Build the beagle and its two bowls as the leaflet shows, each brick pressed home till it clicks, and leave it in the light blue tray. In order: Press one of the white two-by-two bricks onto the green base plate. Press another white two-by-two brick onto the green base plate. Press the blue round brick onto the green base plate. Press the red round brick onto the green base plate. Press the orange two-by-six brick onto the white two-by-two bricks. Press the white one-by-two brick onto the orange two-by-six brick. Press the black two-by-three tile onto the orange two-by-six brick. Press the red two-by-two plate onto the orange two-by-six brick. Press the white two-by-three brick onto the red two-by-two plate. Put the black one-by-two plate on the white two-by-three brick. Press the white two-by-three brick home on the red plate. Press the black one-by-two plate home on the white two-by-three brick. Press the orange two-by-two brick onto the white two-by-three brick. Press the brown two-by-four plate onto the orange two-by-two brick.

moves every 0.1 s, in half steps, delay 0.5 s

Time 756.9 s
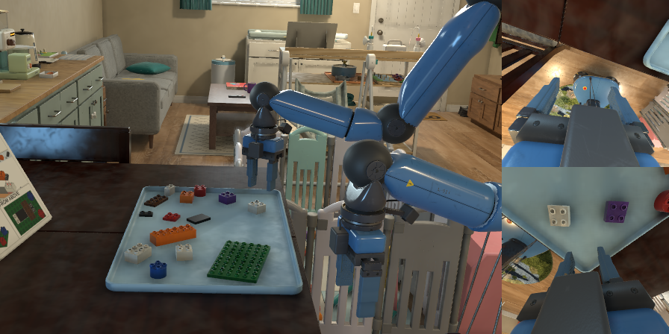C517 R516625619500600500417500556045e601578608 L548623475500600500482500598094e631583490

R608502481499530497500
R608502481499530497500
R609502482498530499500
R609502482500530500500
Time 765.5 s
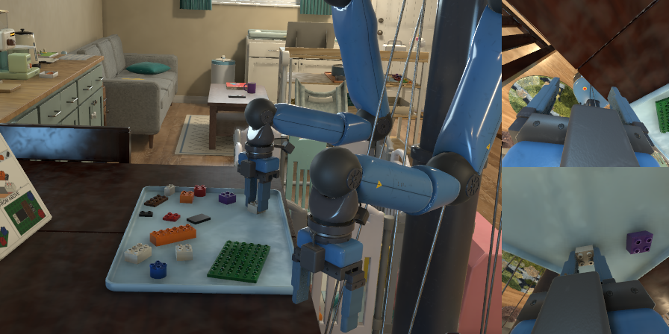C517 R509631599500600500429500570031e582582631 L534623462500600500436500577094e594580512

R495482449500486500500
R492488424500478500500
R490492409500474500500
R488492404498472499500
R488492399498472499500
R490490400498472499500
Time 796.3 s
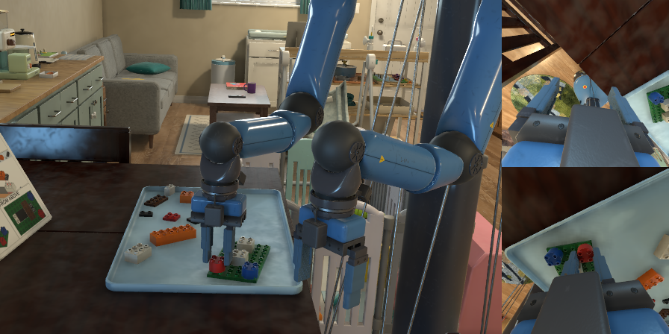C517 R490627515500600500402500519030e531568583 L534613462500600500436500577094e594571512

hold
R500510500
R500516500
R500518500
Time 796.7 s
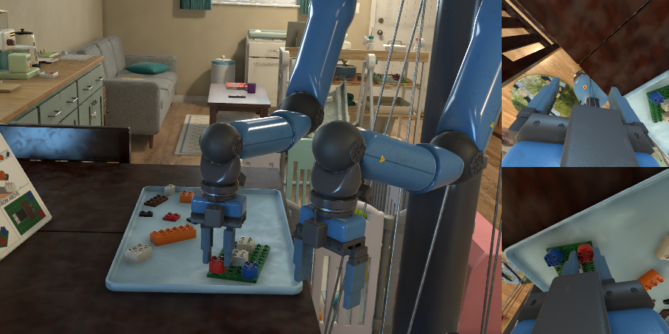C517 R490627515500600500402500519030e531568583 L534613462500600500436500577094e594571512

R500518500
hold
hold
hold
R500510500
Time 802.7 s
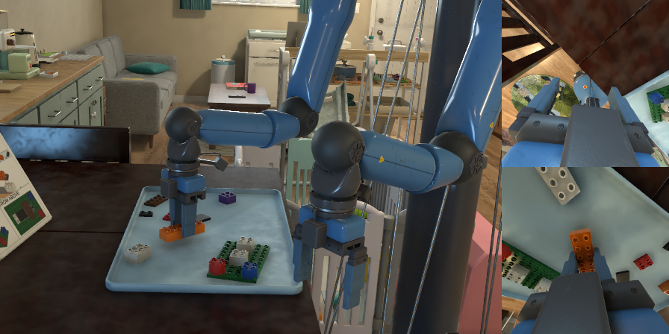C517 R472627548500600500430500571031e533574601 L534613462500600500436500577094e594571512

R557484468498466499500
R553488471499468497500
R542500475500474500500
R531512481500482500500
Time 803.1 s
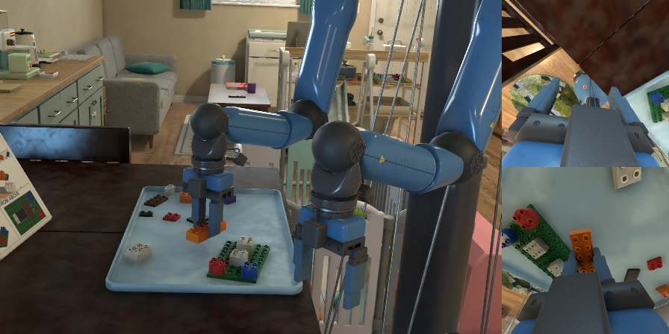C517 R486623541500600500413500549031e538575601 L534613462500600500436500577094e594571512

R518518489498490499500
R504516498
R500510500500500500500
hold
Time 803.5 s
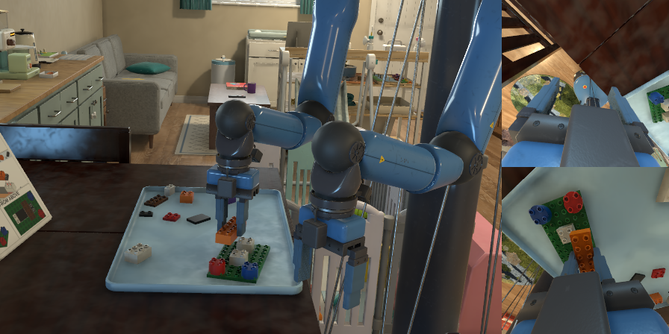C517 R499621533500600500403500524031e541575600 L534613462500600500436500577094e594571512

hold
hold
hold
R501500503
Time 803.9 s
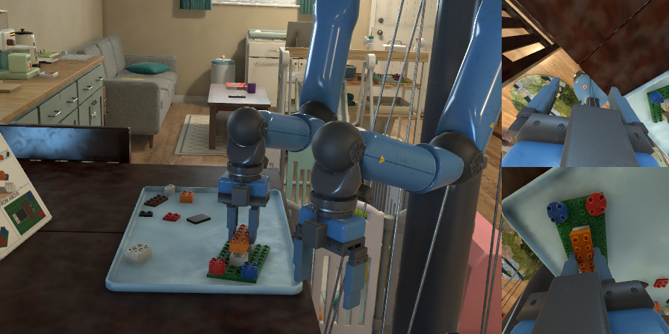C517 R501624532500600500402500519031e541576600 L534613462500600500436500577094e594571512

R502500504
R502502504
hold
R502504501
R500504500
R500506500
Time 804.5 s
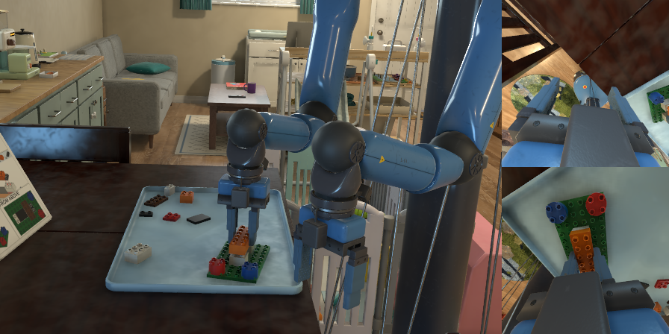C517 R501624532500600500402500520031e542576600 L534613462500600500436500577094e594571512

hold
hold
R500502500
R500498500
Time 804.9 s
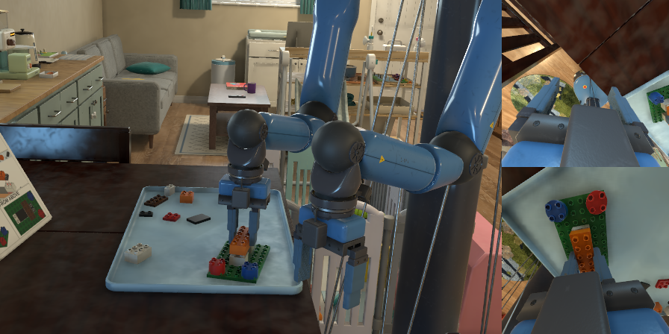C517 R501625532500600500402500520031e542576601 L534613462500600500436500577094e594571512

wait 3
R500500500
R500502500
R500504500
hold
hold
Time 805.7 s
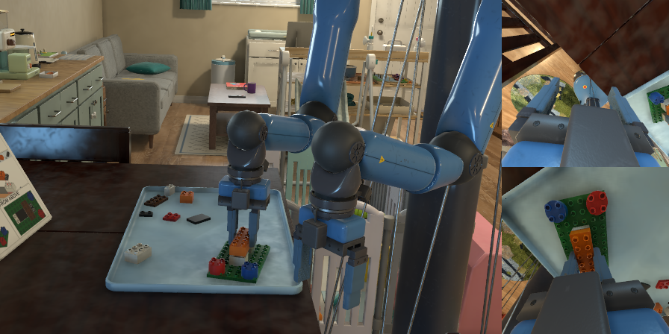C517 R501625532500600500402500520031e542576600 L534613462500600500436500577094e594571512

R502514501
R502522501
R502528501
R500530500
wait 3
R502516501
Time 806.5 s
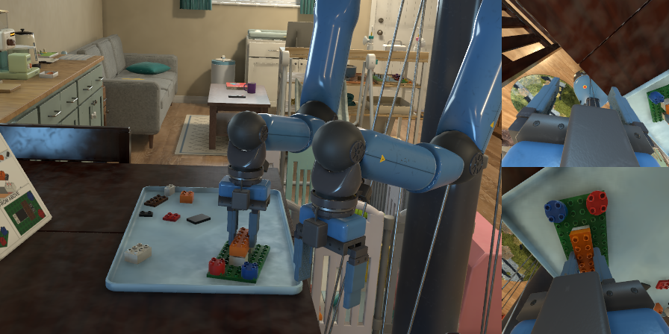C517 R501626532499600500402499520031e541575600 L534613462500600500436500577094e594571512

R502504501501498498514
R502500501 L497500498
hold
R502500501500500500500
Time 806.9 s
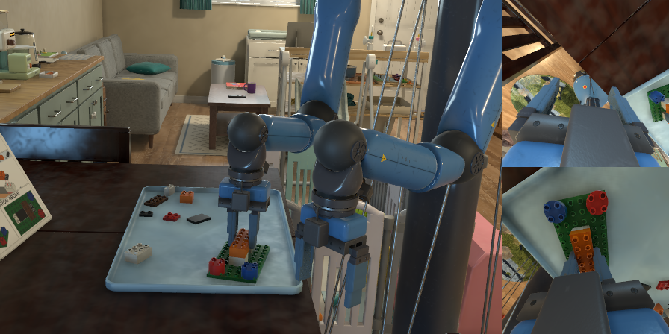C517 R501626532500600500402500520031e541575600 L534613463500600500436500577094e594571512

hold
R500500500
hold
hold
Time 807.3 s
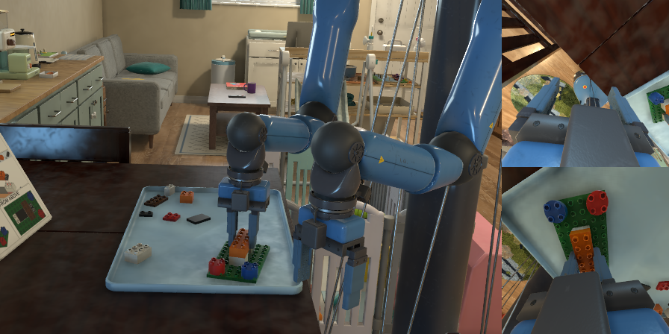C517 R501626532500600500402500519037e542576601 L534613462500600500436500577094e594571512

hold
hold
hold
R500482500
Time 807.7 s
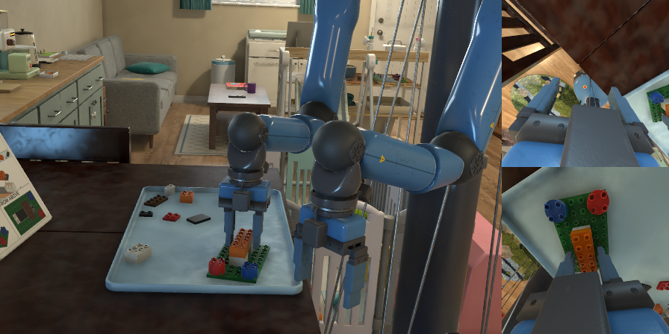C517 R501626532500600500402500519045e542576601 L534613462500600500436500577094e594571512

R497464505
R486456529500502500500
R471458555500502500477
R459472576500504500500
R453486586
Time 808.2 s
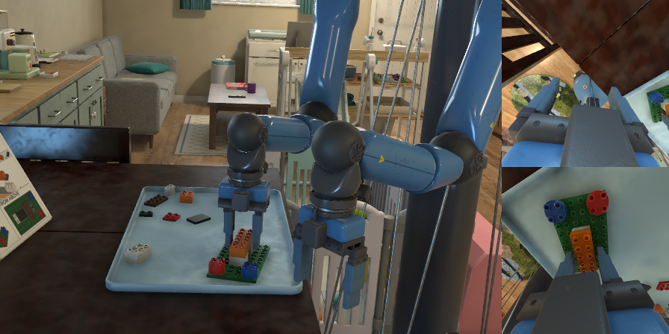C517 R501626532500600500402500519045e542576600 L534613462500600500436500577094e594571512

R452498592501504498500
R452504592502504501500
R450508591502504501500
R450508591502504501500
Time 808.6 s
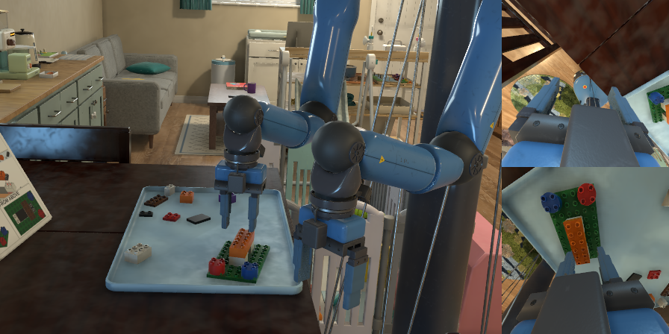C517 R495616543500600500402500521045e542577605 L534613462500600500436500577094e594571512

R450508591502504501500
R450510591502504501500
R450510591502504501500
R450510591502504501500
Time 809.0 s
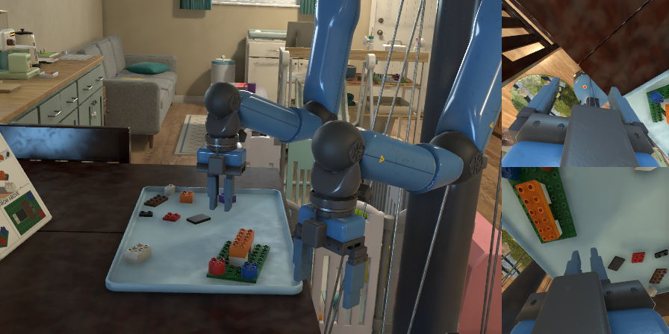C517 R486616560500600499403501523022e545578612 L534613462500600500436500577094e594571512

R448510592502504501500
R449508590502504501500
R450510591502504501500
R450510591502504501500
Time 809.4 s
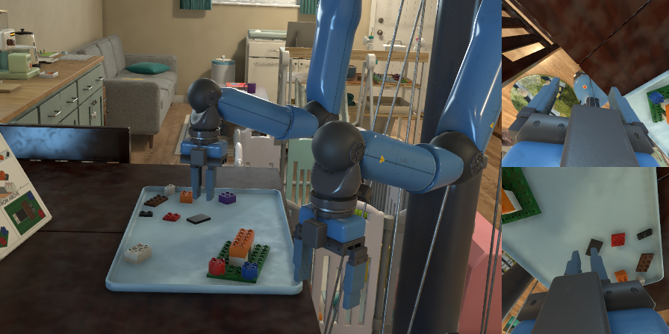C517 R474618583501600499404501526022e545578615 L534613462500600500436500577094e594571512

R452508588502504501500
R456508578
R465514565502502501500
R473516547
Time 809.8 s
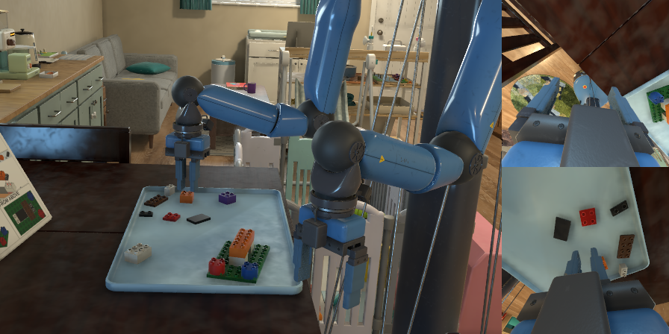C517 R465620600501600499404501529022e540577616 L534613462500600500436500577094e594571512

R485516526502502501500
R495516509
R499510502
hold
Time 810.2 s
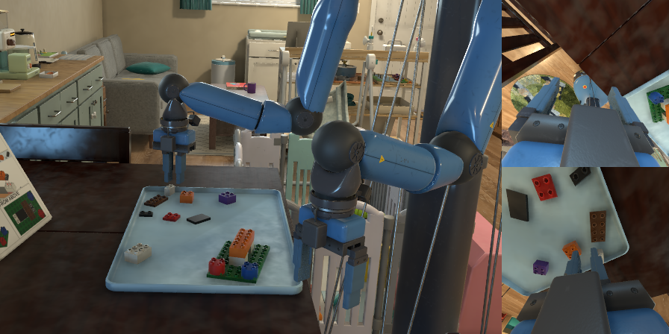C517 R455622618501600499405501531022e533576619 L534613462500600500436500577094e594571512

R500500500
hold
hold
hold
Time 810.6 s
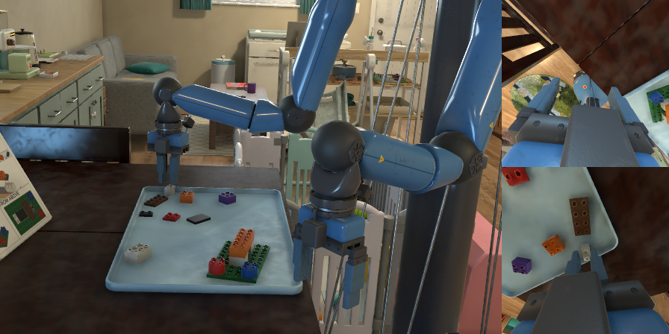C517 R452626623501600500405501532022e531576619 L534613462500600500436500577094e594571512

R500510500
R499520502500502500500
R501524503
R500520500
R500514500
R500508500
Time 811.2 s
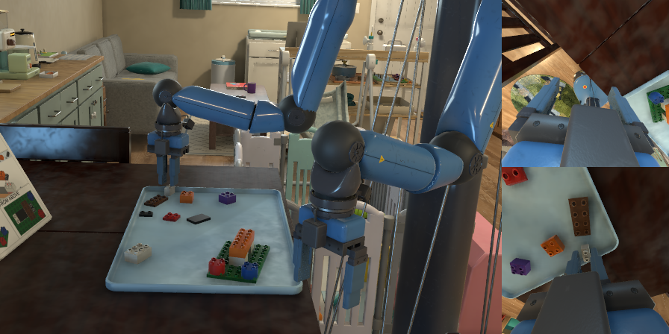C517 R452626623500600500405500532022e531576619 L534613462500600500436500577094e594571512

hold
hold
R502500501500500500479
hold
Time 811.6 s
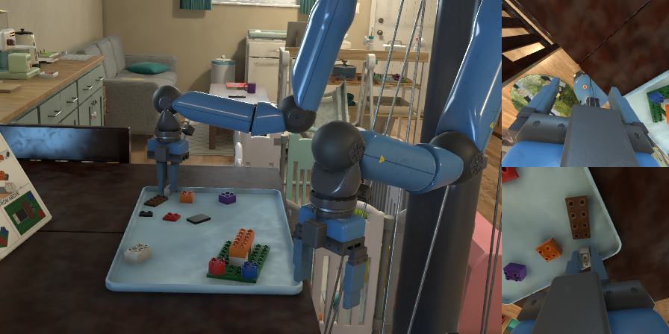C517 R452631623501600500406500533022e532576619 L534613462500600500436500577094e594571512

hold
hold
hold
hold
hold
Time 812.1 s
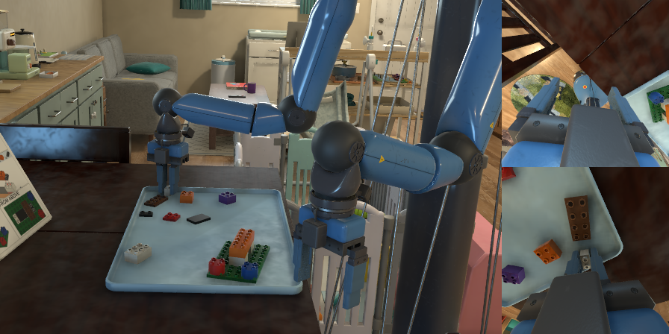C517 R452632623500600500406500533022e532576619 L534613462500600500436500577094e594571512

hold
R501482498
R504464493500502500500
R515456474500514500500
R530456451500526500500
R539466435500532500500
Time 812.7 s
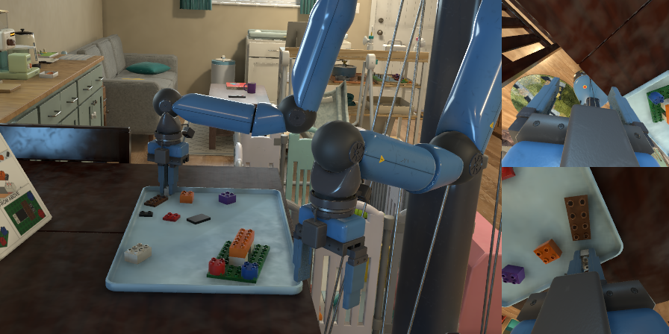C517 R452632623500600500406500533015e532576619 L534613462500600500436500577094e594571512

R542480430498534499500
R542490430498536499500
R545494429498536499500
R543494428498536499500
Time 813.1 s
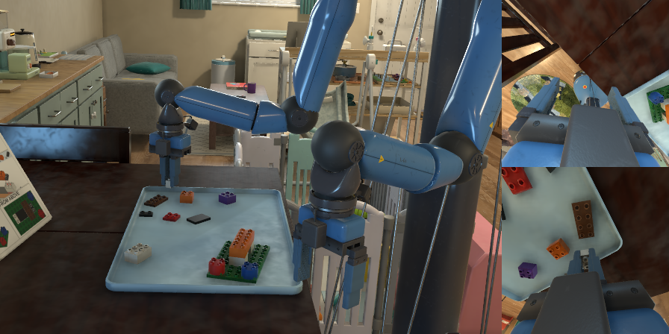C517 R455623618500600500410500543015e535576618 L534613462500600500436500577094e594571512

R542494430500536500500
R542494430500536500500
R543494428498536499500
R543494428498536499500
